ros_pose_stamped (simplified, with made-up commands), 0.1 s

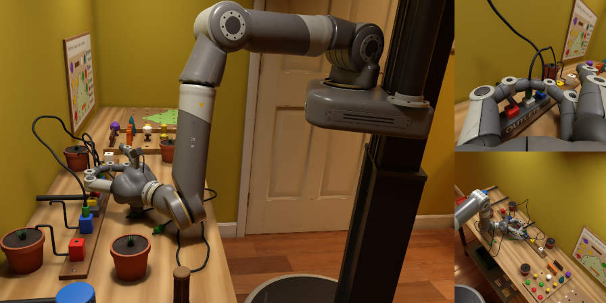R 662 279 89, 94 -33 6, -33 -94 0, 0, tips 0 -13 159, 30 97 176, 0 8 162, -30 95 176. Camera 189 1060 481, 17 -92 -35, -98 -20 6
pose: {position: {x: 0.6622, y: 0.2794, z: 0.0892}, orientation: {x: 0.678, y: -0.114, z: 0.716, w: 0.121}}
gripper: {position: 0.0000}
thumb: {thumb_x: 0.0000, thumb_y: -0.0127, thumb_z: 0.1589}
index: {index_x: 0.0303, index_y: 0.0967, index_z: 0.1758}
middle: {middle_x: 0.0000, middle_y: 0.0080, middle_z: 0.1618}
ring: {ring_x: -0.0303, ring_y: 0.0946, ring_z: 0.1757}

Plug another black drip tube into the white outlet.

pose: {position: {x: 0.6605, y: 0.2803, z: 0.0871}, orientation: {x: 0.680, y: -0.115, z: 0.714, w: 0.120}}
thumb: {thumb_x: 0.0000, thumb_y: 0.0127, thumb_z: 0.1387}
index: {index_x: 0.0303, index_y: 0.0966, index_z: 0.1759}
middle: {middle_x: 0.0000, middle_y: -0.0302, middle_z: 0.1274}
ring: {ring_x: -0.0303, ring_y: 0.0947, ring_z: 0.1756}
